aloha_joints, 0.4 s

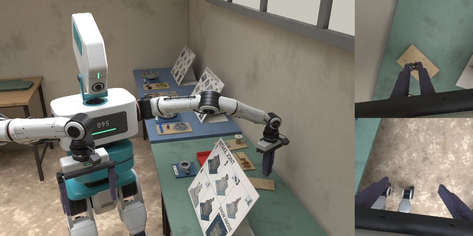R joints 121 28 -103 80 -64 98 -130, 497 -154 1108, 0 0 -100, 0 -100 0, 128. L joints 110 30 124 58 49 66 -63, 398 673 883, 1 0 -100, 17 -99 0, 19. Torso joints 350. Base. Camera 1332 -304 1756, -80 43 -42, 48 88 -2
[1.915, 0.521, 2.164, 1.007, 0.862, 1.149, -1.108, 0.15, 2.118, 0.492, -1.794, 1.389, -1.109, 1.704, -2.268, 1.00, 0.350, 0.000, 0.000, 0.000]

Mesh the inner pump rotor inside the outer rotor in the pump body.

[2.039, 0.345, 2.100, 1.347, 0.909, 1.079, -1.015, 0.00, 2.118, 0.491, -1.794, 1.388, -1.109, 1.704, -2.268, 1.00, 0.350, 0.000, 0.000, 0.000]
